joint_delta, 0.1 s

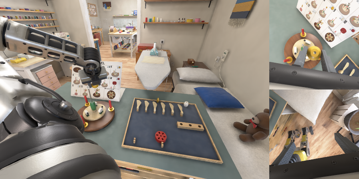R joints 161 65 -120 108 128 -115 44, 300 -320 454, 0 0 -100, 0 -100 0, 110. L joints 37 127 -55 128 -111 66 102, 246 574 248, 12 56 -82, 98 -20 1, 37. Torso joints 417. Base. Head 50 34. Camera 97 68 539, 53 63 -56, 77 -64 0

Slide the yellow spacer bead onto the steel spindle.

L522538441493496446467490 B500500500
